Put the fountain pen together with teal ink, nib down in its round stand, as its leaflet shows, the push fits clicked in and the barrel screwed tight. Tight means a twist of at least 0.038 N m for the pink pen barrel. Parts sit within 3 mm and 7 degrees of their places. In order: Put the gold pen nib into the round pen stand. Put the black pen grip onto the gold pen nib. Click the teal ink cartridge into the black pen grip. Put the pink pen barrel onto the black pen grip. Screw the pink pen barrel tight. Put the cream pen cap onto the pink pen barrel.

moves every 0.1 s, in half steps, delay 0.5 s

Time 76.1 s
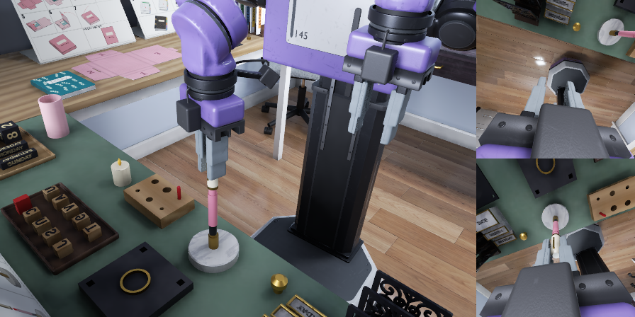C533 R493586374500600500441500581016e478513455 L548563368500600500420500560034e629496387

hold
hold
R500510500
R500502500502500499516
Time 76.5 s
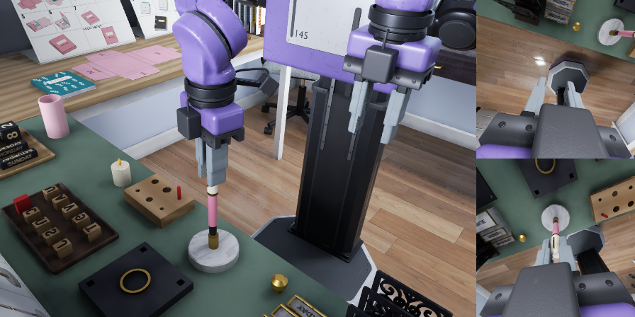C533 R493588374500600500441500581016e478514455 L548562368500600500420500560034e629496387

R500500500
hold
hold
hold
R500498500
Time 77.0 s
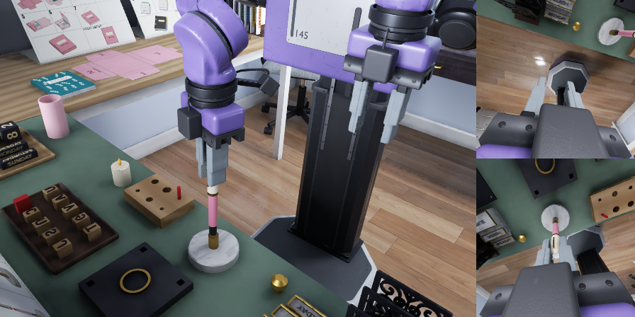C533 R493589375500600500441500581028e479514455 L548563368500600500420500560034e629497387

hold
hold
hold
hold
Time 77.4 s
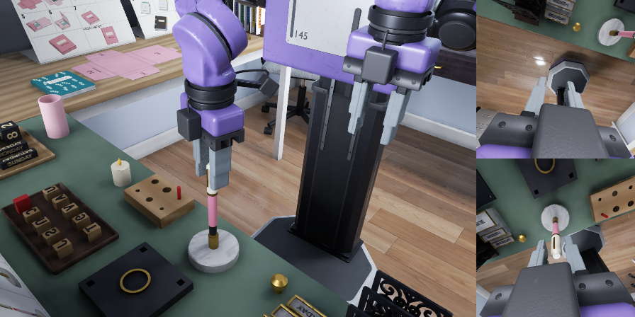C533 R493588375500600500441500581032e479514455 L548563368500600500420500560034e629497387

R500484500
R500466500e497492506
R504440502
R513422511500500500509
R537428527
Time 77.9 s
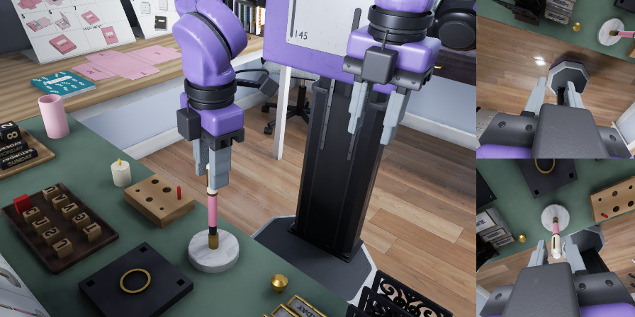C533 R493588374500600500441500581032e479514455 L548563368500600500420500560034e629496387

R563446545500500500513
R580470558e502446531
R581484560500500500503
R569492552
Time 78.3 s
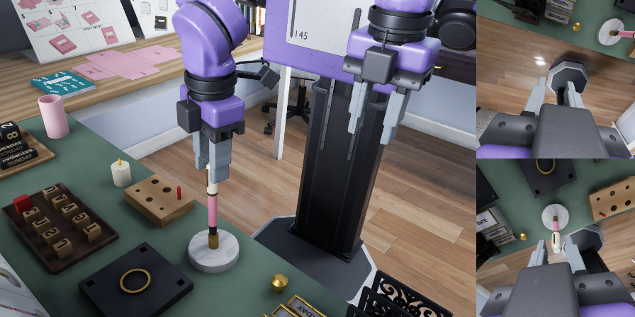C533 R494583374500600500441500581032e479511456 L548563368500600500420500560034e629497387

R552496539
R533500525
hold
hold
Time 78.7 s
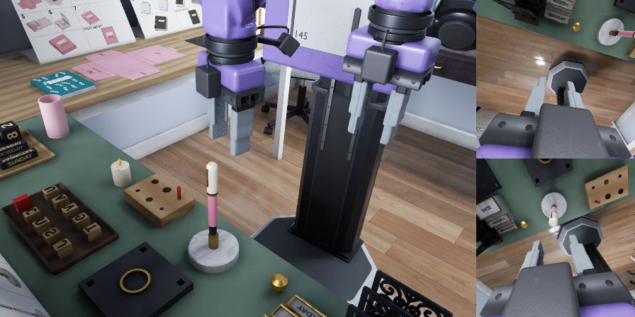C533 R501574380500600500441500581047e479504460 L548563368500600500420500560034e629497387

hold
hold
hold
hold
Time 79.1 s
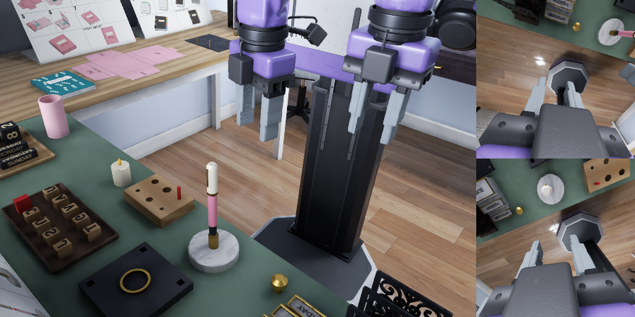C533 R511573387500600499441500581050e480498463 L548563368500600500420500560034e629496387

hold
hold
hold
hold
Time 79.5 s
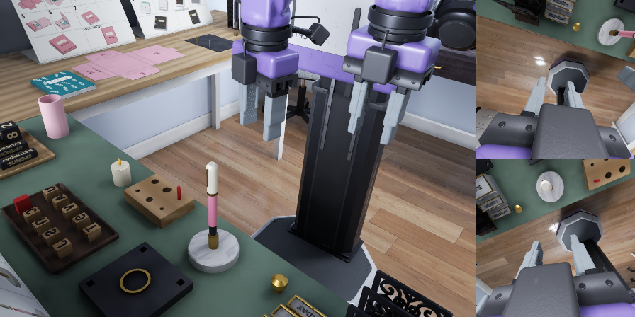C533 R511573388500600500441500581050e480498463 L548563368500600500420500560034e629496387

hold
hold
hold
hold
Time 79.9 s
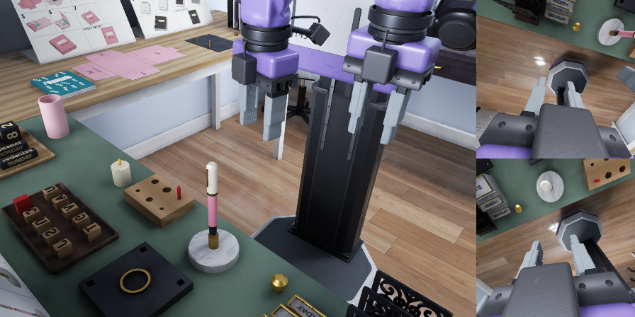C533 R511573388500600500441500581050e480498463 L548563368500600500420500560034e629496387

done
